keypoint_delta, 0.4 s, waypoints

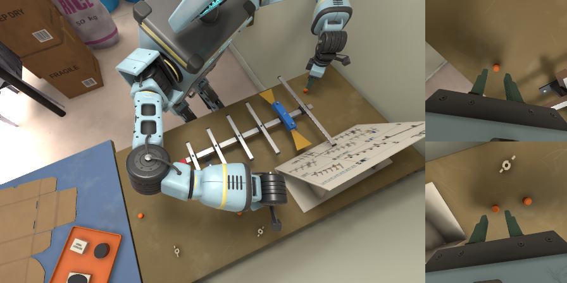R 107 714 89, 0 100 0, -92 0 -39, 38. L 380 714 602, 0 100 0, -45 0 -89, 36. Base. Camera 779, -8 91 41, 100 9 0

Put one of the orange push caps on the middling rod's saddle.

R501548500500499501501499500 L500500500
